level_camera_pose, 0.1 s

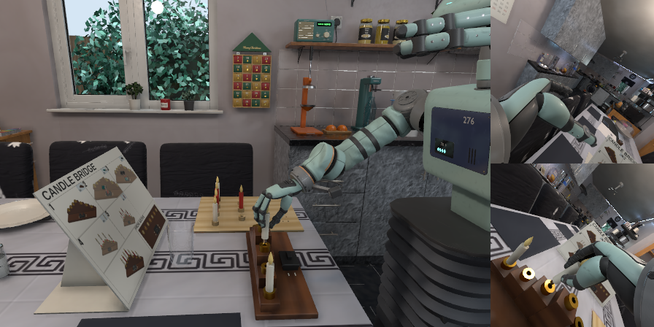R 56 309 630, -31 95 -10, -90 -33 -28, 10, tips 12 29 104, 20 51 105, 5 52 105. L 165 -40 324, -87 15 47, 48 4 88, 81, tips 13 10 103, 18 -89 104, 3 -89 105. Base. Camera 464, 0 26 97, 100 -2 0
R514577407469595490410467472010t500500500i500500500m500500500 L541490331413515547548504588081t500500500i500500500m500500500 B500500500

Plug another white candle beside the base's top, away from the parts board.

R514578408471595493409470471000t500507498i500498499m500496498
